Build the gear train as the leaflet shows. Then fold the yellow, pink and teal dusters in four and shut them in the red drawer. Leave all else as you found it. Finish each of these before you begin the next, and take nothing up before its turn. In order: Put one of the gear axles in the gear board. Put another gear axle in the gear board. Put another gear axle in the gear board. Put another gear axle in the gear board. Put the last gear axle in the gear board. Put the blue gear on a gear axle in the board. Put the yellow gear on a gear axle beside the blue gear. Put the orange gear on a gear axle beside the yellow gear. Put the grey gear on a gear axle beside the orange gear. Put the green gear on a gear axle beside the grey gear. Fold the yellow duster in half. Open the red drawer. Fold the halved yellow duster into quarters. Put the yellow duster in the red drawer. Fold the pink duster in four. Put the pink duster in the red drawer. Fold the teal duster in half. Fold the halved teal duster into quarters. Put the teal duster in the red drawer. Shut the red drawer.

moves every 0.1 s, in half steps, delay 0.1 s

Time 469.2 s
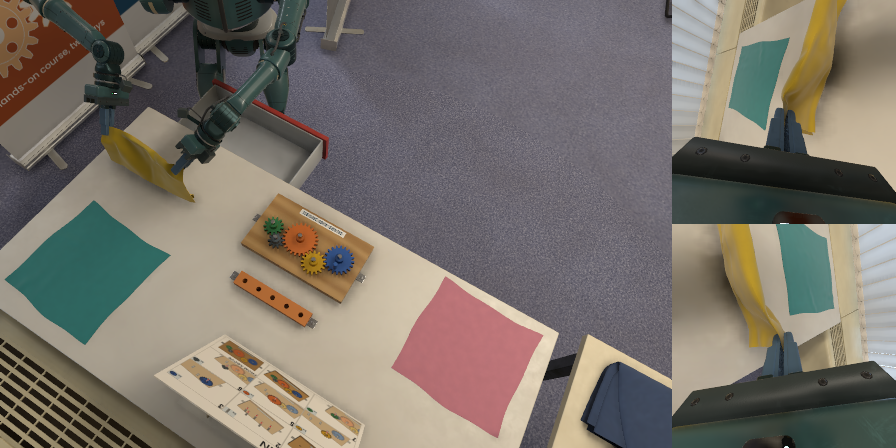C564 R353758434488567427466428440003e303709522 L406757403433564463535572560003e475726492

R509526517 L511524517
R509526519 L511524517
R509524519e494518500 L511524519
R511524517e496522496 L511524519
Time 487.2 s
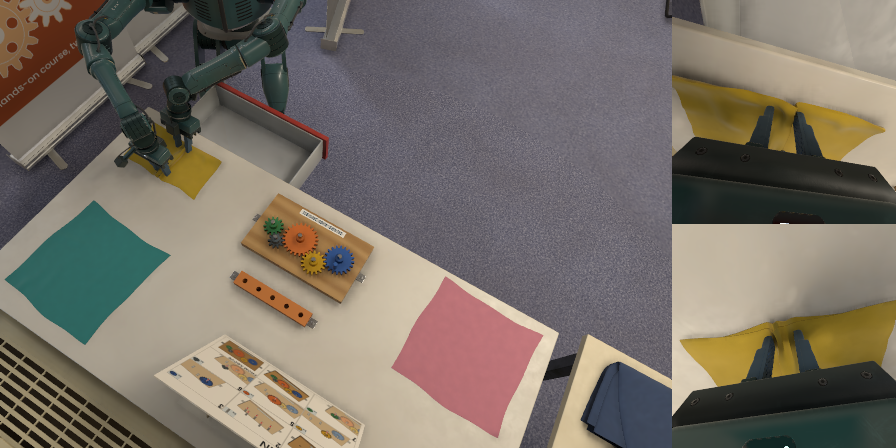C564 R384789425500600502413500549028e345723488 L397789445488597479587500451028e467720494

R500504500500500498500
hold
hold
hold
R498504500500500500496 L498502500500500500495
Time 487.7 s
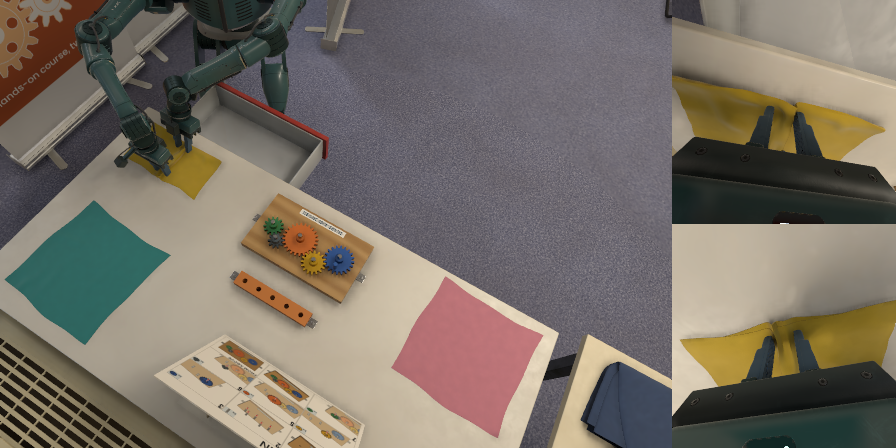C564 R384789425501600502413500549028e345724488 L397789445488597479587500451028e467719494

hold
hold
hold
R500504500500500500495 L500502498500500500496
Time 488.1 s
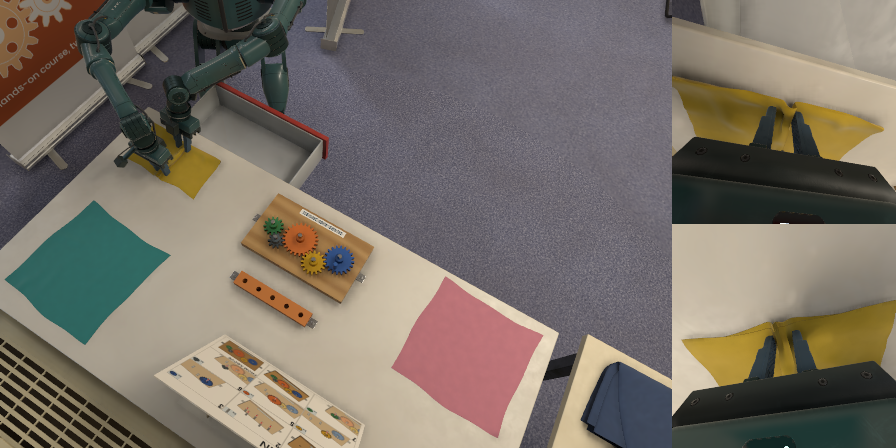C564 R384789425501600501413500549024e345724488 L397789445488597479587500451024e466719494

hold
hold
hold
R500504500500500500496 L500502500500500500496
hold
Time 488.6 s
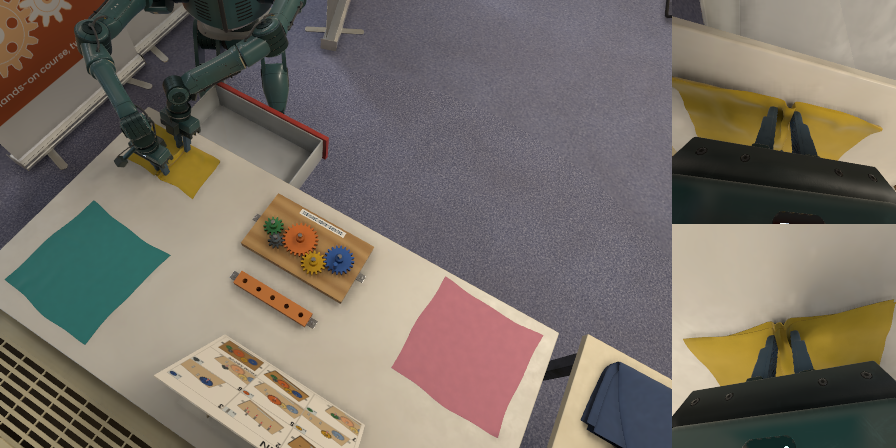C564 R384789425501600501413500549020e345723488 L397789445488597479587500451020e466719494

hold
hold
R498506500502502500494 L500502500500500500495
hold
hold
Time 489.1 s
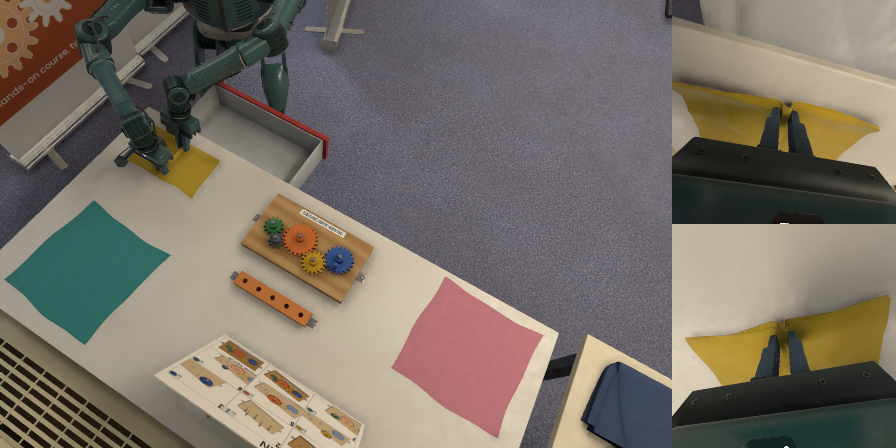C564 R384789425501600501413500549011e345723488 L397789445488597479587500451012e466719494

R500504500
R500504500500500500494 L500502500500500500494
R500504500500500500494 L500502500500500500494
L500504500500500500495
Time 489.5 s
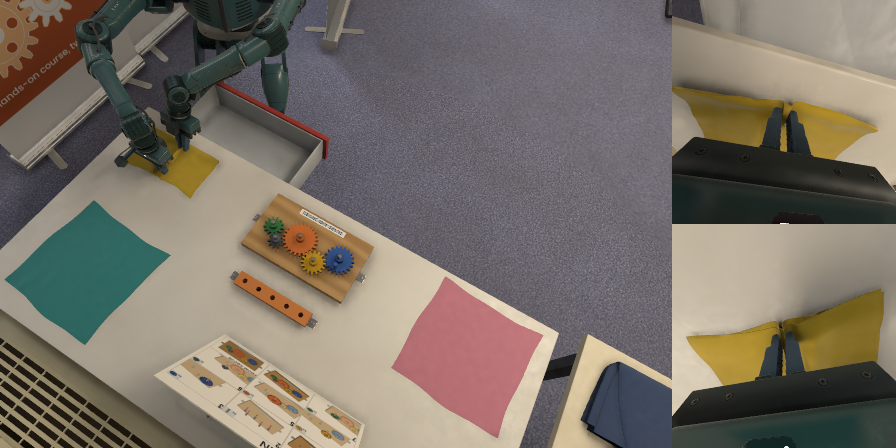C564 R384789425501600502413500549006e345723488 L397789445488597479587500451009e467719494

L500504500502500500495
hold
hold
hold
